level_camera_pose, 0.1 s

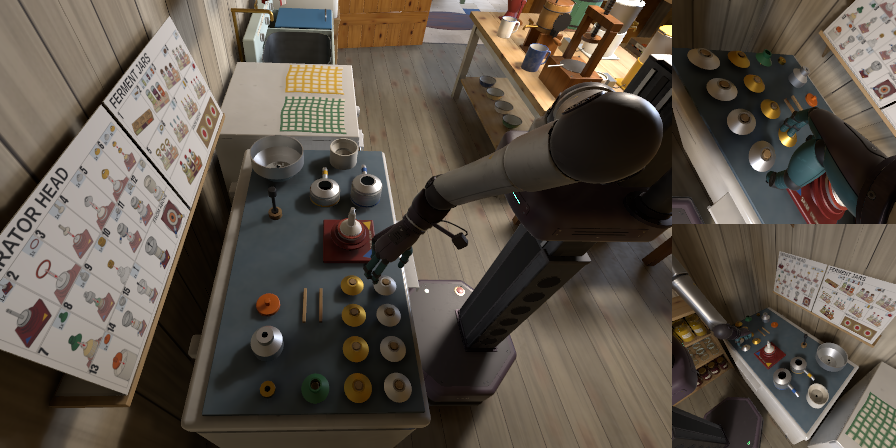R 155 710 449, -1 100 0, -87 -1 -49, 68, tips 15 5 124, 24 88 125, 6 88 125, -10 40 66, -21 39 59. Base. Camera 801, 3 77 64, 100 -4 0
R539678362499600500413499451068t500500500i500500500m500500500r500500500l500500500 B500500500

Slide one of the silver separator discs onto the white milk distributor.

R539685362498600499413498451067i500499500l499500500
